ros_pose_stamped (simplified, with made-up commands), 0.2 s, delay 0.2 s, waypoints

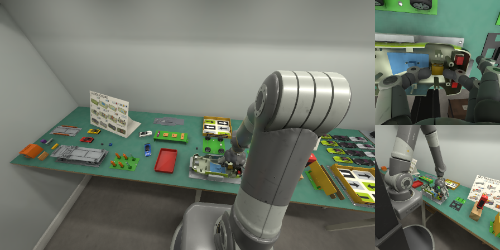R 410 -78 70, 1 -6 -100, -4 -100 5, 25, tips 0 -26 158, 30 98 174, 0 22 160, -30 98 175. Base. Camera 21 163 812, 70 5 -71, 8 -100 0
pose: {position: {x: 0.4102, y: -0.0784, z: 0.0700}, orientation: {x: 0.999, y: -0.022, z: 0.006, w: 0.027}}
gripper: {position: 0.0247}
thumb: {thumb_x: 0.0000, thumb_y: -0.0261, thumb_z: 0.1581}
index: {index_x: 0.0303, index_y: 0.0977, index_z: 0.1745}
middle: {middle_x: 0.0000, middle_y: 0.0219, middle_z: 0.1599}
ring: {ring_x: -0.0303, ring_y: 0.0977, ring_z: 0.1746}
base: {forward: 0.0000, left: 0.0000, turn_left: 0.000}

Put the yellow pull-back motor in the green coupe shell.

pose: {position: {x: 0.4103, y: -0.0793, z: 0.0819}, orientation: {x: 0.999, y: -0.022, z: 0.006, w: 0.027}}
gripper: {position: 0.0285}
thumb: {thumb_x: 0.0000, thumb_y: -0.0266, thumb_z: 0.1582}
index: {index_x: 0.0303, index_y: 0.0984, index_z: 0.1741}
middle: {middle_x: 0.0000, middle_y: 0.0259, middle_z: 0.1609}
ring: {ring_x: -0.0303, ring_y: 0.0984, ring_z: 0.1742}
base: {forward: 0.0004, left: 0.0000, turn_left: -0.001}
